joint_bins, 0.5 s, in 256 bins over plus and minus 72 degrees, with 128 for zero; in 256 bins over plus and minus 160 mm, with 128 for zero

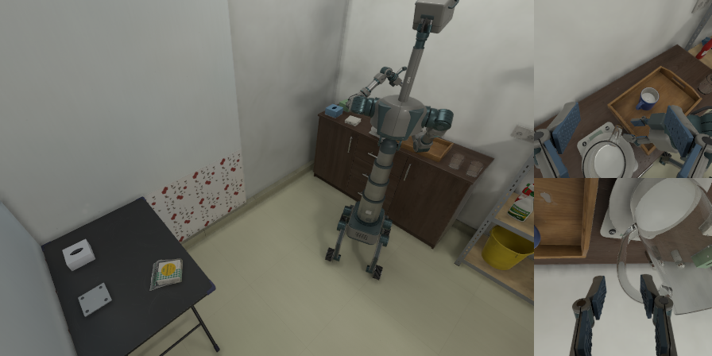R joints 28 -3 -24 97 2 -83 28, 597 -31 195, 63 19 -76, -5 98 20, 42. L joints 61 17 -32 92 -115 78 -12, 613 9 433, 42 -71 -57, -86 -50 -1, 96. Torso joints 474. Base. Camera -1715 7 1310, 68 35 -64, 44 -90 -2

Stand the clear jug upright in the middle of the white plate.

115 132 125 161 125 109 130 112 128 128 128 128 128 128 128 255 128 128 128 128
